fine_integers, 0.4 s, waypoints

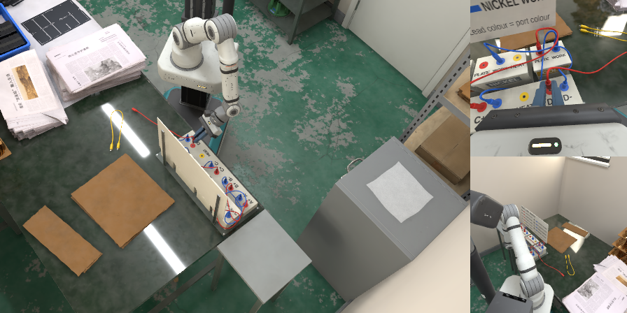R 469 173 102, 55 -54 -64, -70 -71 0, 10. Base. Camera 1522 448 1888, -50 -4 -87, -26 96 10
46881,17343,10220,23897,-9842,11195,1040,0,0,0

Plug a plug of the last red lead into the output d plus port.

46887,17343,10227,23893,-9839,11196,0,-20,0,0
